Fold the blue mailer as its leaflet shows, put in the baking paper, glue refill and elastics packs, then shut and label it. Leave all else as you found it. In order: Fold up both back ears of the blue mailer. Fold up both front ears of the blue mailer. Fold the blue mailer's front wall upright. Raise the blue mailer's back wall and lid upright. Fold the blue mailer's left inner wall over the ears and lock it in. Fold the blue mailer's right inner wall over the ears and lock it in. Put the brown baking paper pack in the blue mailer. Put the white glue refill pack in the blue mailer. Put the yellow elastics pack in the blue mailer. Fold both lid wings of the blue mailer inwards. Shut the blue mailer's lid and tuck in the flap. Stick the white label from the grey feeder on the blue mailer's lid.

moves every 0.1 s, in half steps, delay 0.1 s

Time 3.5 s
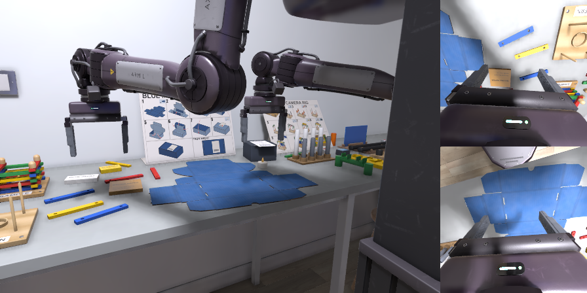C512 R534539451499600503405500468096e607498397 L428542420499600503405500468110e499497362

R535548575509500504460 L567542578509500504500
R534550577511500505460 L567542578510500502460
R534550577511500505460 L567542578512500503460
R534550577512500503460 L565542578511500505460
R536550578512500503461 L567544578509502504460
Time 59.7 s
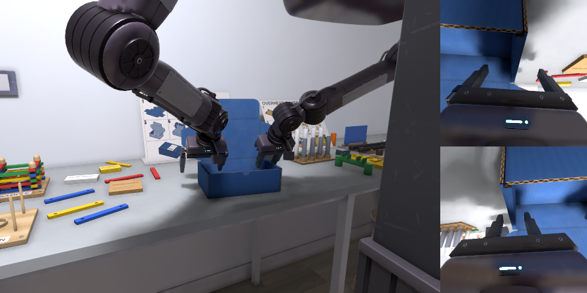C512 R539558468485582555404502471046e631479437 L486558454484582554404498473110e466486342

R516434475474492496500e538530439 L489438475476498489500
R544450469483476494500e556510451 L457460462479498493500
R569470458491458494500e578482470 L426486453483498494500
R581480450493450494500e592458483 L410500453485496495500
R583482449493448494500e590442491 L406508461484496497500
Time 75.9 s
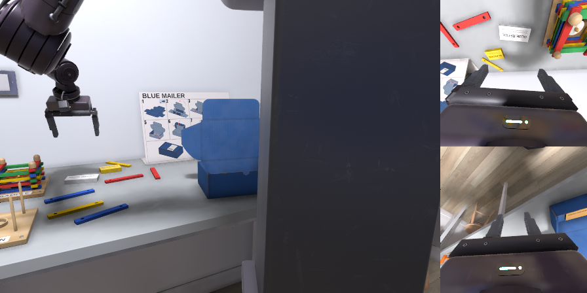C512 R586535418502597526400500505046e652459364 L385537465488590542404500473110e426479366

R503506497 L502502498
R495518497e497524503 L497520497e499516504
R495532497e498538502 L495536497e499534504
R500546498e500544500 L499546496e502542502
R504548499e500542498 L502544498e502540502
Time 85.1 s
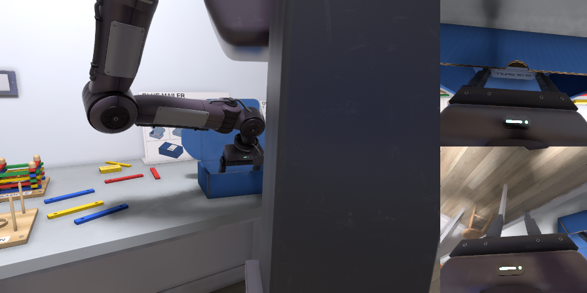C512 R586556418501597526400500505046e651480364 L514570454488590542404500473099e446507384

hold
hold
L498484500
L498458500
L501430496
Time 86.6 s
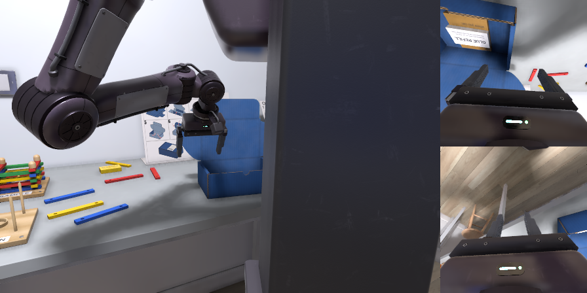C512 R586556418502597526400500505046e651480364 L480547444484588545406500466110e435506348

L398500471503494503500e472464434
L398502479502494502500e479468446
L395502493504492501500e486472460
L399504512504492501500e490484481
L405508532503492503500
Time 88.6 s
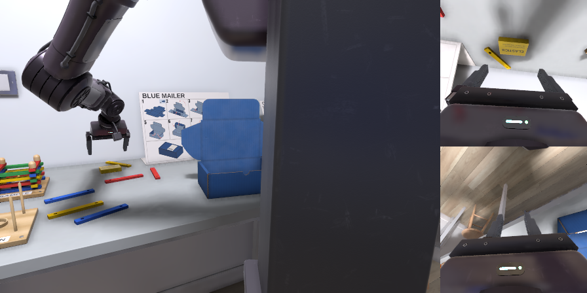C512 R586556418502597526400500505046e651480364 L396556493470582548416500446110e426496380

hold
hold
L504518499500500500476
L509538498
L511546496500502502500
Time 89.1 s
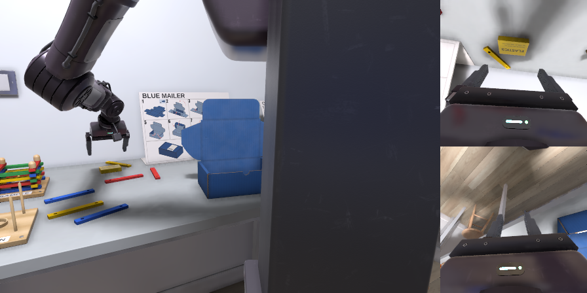C512 R586556418502597526400500505046e651480364 L396559493470582548415500447110e427496380

L509544496
L507538495
L505532497
L500528498
L500524498
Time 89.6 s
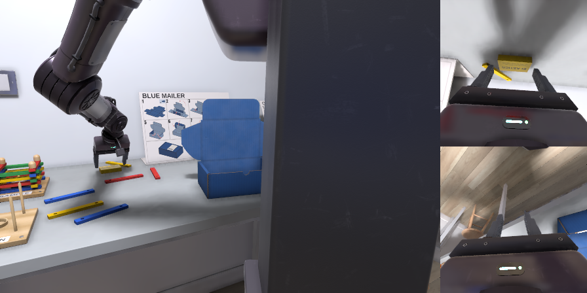C512 R586556418502597526400500505046e651480364 L398571493470582549415500447086e430498382

L500512498
L502502498
hold
hold
L501498496500500500496
hold
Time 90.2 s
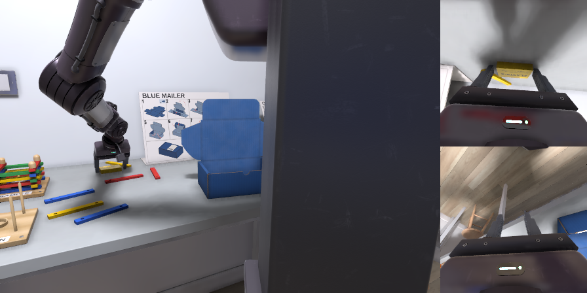C512 R586556418502597526400500505046e651480364 L398574493469582549415500447086e430498383

hold
hold
L502498498500500500496
hold
L500498498502500500496
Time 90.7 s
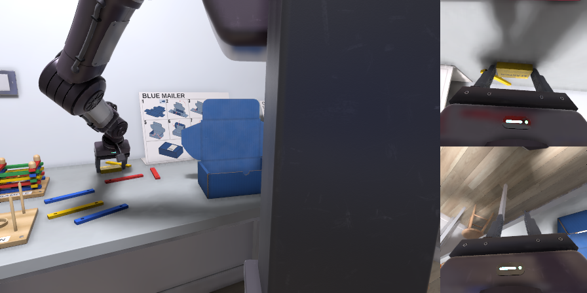C512 R586556418502597526400500505046e651480364 L398574493470582549415500447078e430498383

hold
L501496496500500500496
hold
L500498498500500500496
hold
L502492498
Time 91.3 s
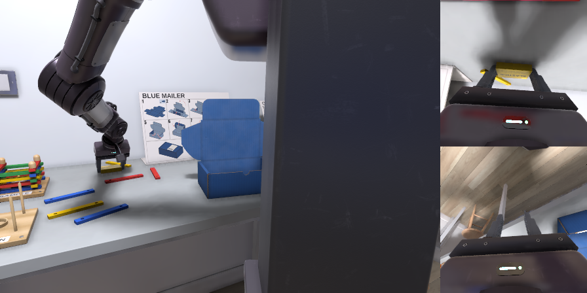C512 R586556418502597526400500505046e651480364 L398574493470582549415500447071e430498383

L502470498
L503444497
L511426488
L523424479e480496469
L546438459500504500500
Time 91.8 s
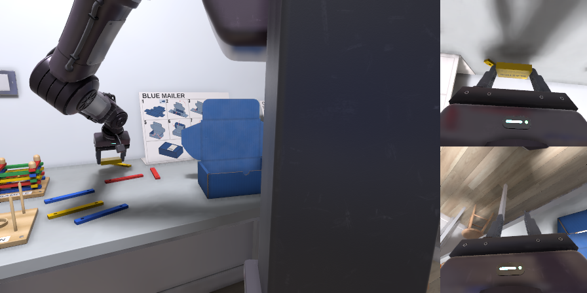C512 R586556418502597526400500505046e651480364 L400561491469582549415500447071e426497377

L566454443500506500500
L578466433500506500500
L581472432500506500500
L581474432500506500500
L581474432500506498500
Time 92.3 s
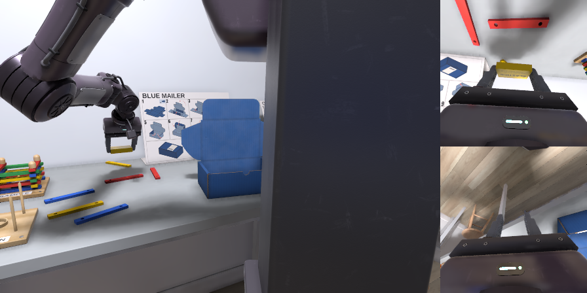C512 R586556418502597526400500505046e651480364 L418550476472581551412500452071e425500359

L581474432498506498500e509506451
L581476432498506500500e510504455
L580476434500506500500
L581476432500506500500
L581474432500506500500
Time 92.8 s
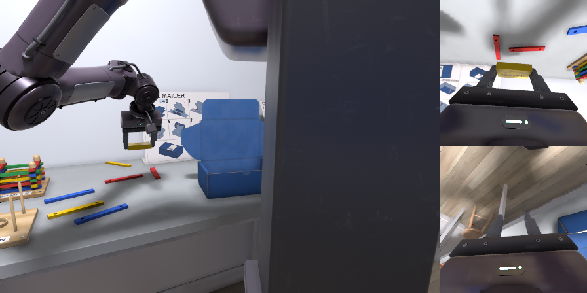C512 R586556418502597526400500505046e651480364 L440543458475582552410500457071e428500344

L582474434500506500500
L588480444500506500500
L593488457500506500500
L600498475500508498500
L604506492498508498500
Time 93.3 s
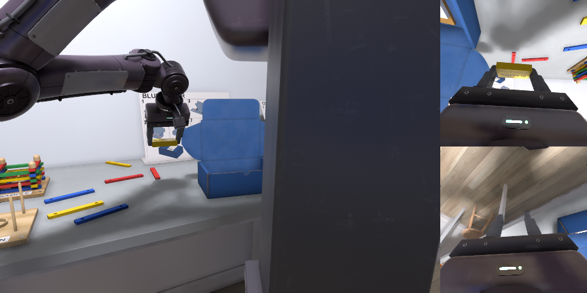C512 R586556418502597526400500505046e651480364 L465538443478581554407500462071e421495346

L602516510498506500500
L602522521500506500500
L601524524500508498500
L603524527500508498500
L601524524500508498500
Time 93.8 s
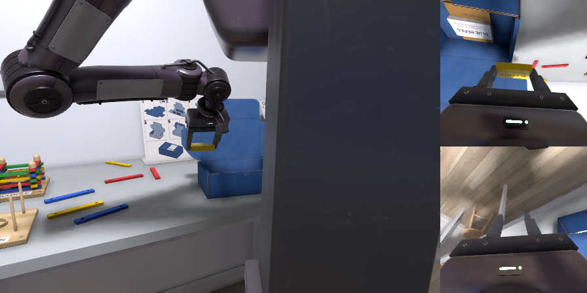C512 R586556418502597526400500505046e651480364 L492543448481582555405500468071e428500374

L597522526500506500500
L582518520500506500500
L562512516
L531508507
L508502500500502498500
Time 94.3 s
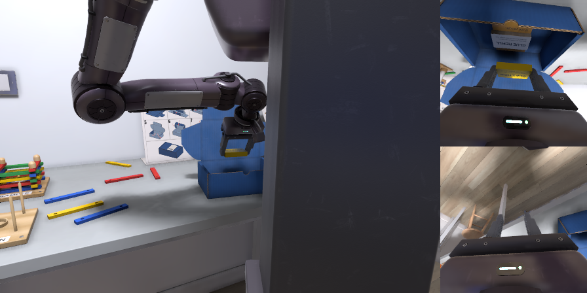C512 R586556418501597526400500505046e651480364 L514548454483581556404499472071e442503388

hold
hold
hold
hold
hold
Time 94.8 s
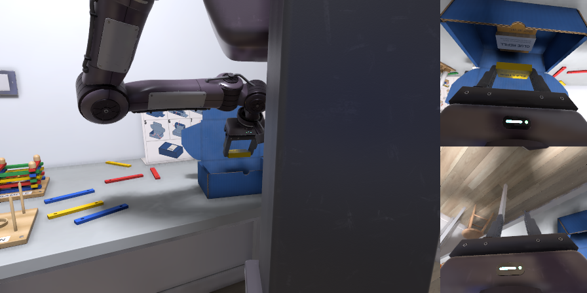C512 R586556418502597526400500505046e651480364 L515548454484582556404500473071e441503388

L496500499
hold
hold
hold
L498520500
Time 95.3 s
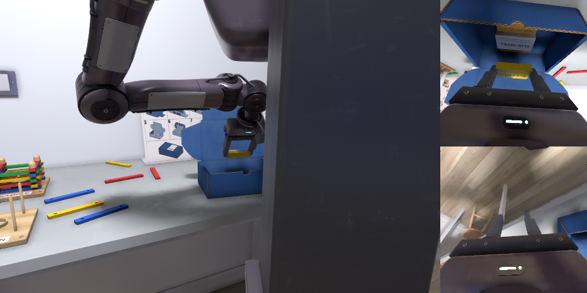C512 R586556418501597526400500505046e651480364 L514549455484582556404500473071e441503388

L498542500498500500500
L498554502
L498558502
L498548500e504486528
L498532498
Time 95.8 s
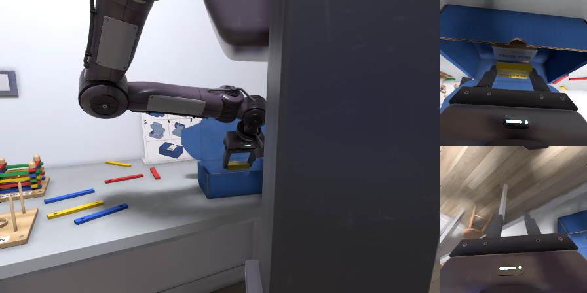C512 R586556418502597526400500505046e651480364 L514561455484582555404500473071e441499394

L498524498
L498520498
L498510498
L498502498
hold
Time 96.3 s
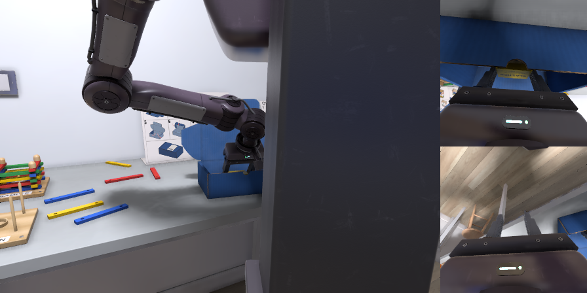C512 R586556418501597526400500505046e651480364 L514566455484582555404500473071e441498396

hold
R498500498500500500524 L498500498500500500512
hold
R498498498
hold
hold
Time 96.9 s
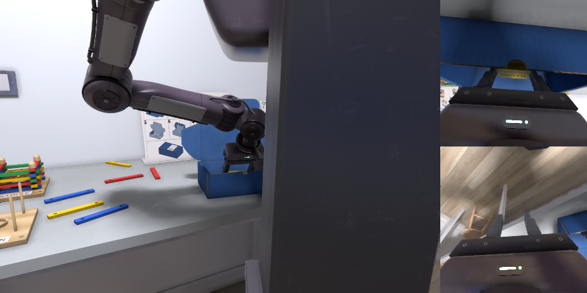C512 R586556418501597526400500505057e651480364 L514567455484582555404500473081e441498396

hold
hold
hold
R491498502502494498500 L498484498
R480496508502484498500 L500458498
R464492515503470497500 L498432498
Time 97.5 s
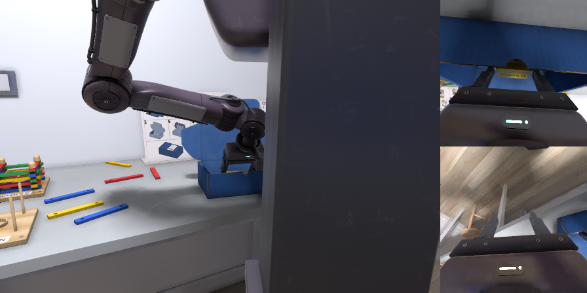C512 R585556418501596527400501502070e650481365 L514564455484582555404500473083e441499394

R450490522505456495500 L497410497500502500500
R441490528505448495500 L475418490500514502500
R436488529505444495500 L444450477503532505500
R432488528507442495500 L423478469505546505500
R432488530507442495500 L416492463503552505500
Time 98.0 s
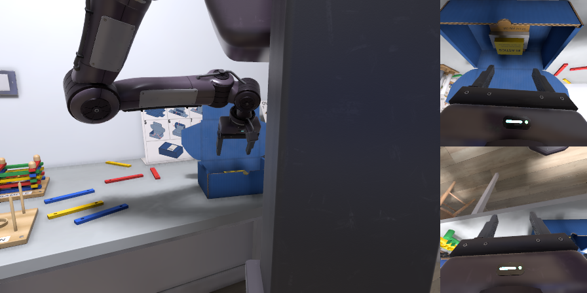C512 R571553426492595529410505458070e643488374 L507546452492581558401498490083e427496382

R432486530507442495500 L414498463503556507500
R436486529505444495500 L413502466503556507500
R437488527505444495500 L415502477505554505500
R437488527507442495500e467492558 L416502490505554505500
R437488527507442495500e469480565 L415502506505556507500
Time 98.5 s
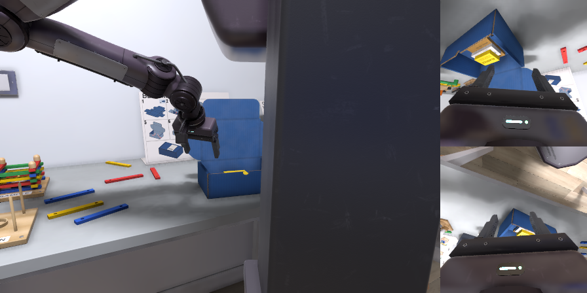C512 R552550434481594527446512417070e633491388 L483546444519579558409492540083e402460370

R439488527507444495500e462486559 L415504522503556507500
R441488528507444495500e458492550 L417504531503556507500
R443488526507446495500e459482554 L417504533503554505500
R451490520505454497500e466474552 L415504530503554505500
R464492515502466498500e471480537 L415502530505556507500
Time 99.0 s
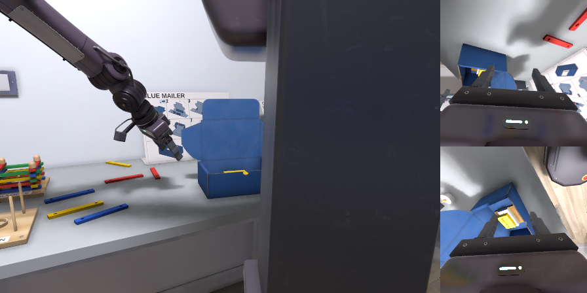C512 R535547442472594520495520402070e623486403 L459548451541580544442485580083e400449366

R480494508502478498500 L418502529505554507500
L422504528503552507500
R501498496 L436502521503544505500
L453500516503532503500
L472500508502520502500
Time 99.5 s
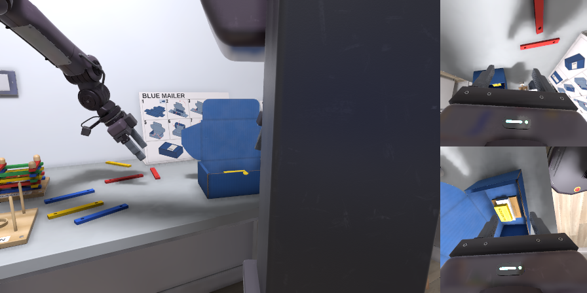C512 R531546443471594517509521403070e620484405 L438549459554581525485480597083e403457375

L489498502
hold
hold
hold
hold
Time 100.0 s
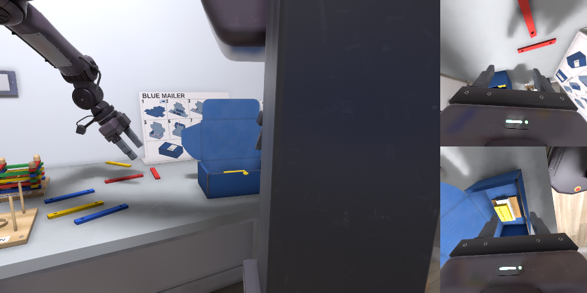C512 R531546443471594517509521403070e621485405 L435549460554581522491480597083e403458376

L503498497
L505498497
hold
L503498497
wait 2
R502496498 L502494498
